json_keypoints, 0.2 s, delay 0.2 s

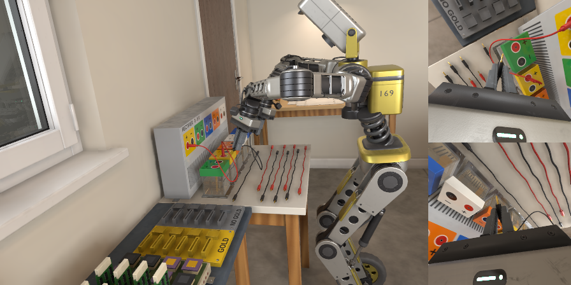R 443 -63 162, 34 13 -93, -84 48 -24, 10. L 455 256 197, 37 13 -92, 74 -64 20, 11. Base. Camera 144 1418 579, 31 -91 -29, -95 -29 -11
{"right": {"points": [402.2, -79.1, 273.4, 455.5, -70.7, 165.2, 430.1, -56.1, 158.0]}, "left": {"points": [410.9, 240.0, 307.0, 466.5, 246.0, 199.7, 443.8, 265.6, 193.5]}, "base": [0.0, 0.0, 0.000]}

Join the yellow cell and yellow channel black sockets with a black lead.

{"right": {"points": [402.1, -45.1, 272.9, 469.0, -18.9, 176.3, 454.0, -5.7, 171.7]}, "left": {"points": [431.7, 246.1, 320.8, 489.0, 235.2, 215.5, 477.8, 251.4, 209.7]}, "base": [0.1, 0.0, 0.000]}
